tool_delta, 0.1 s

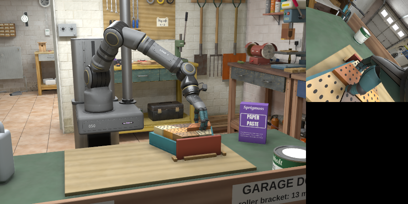R 171 345 1161, 1 100 -1, 28 -2 -96, 46, tips 13 9 104, 18 67 105, 3 67 105. Base. Camera 1286, 0 21 98, 100 1 0

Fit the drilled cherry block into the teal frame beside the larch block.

R500500500500500500502t500499500i500501500m500502500
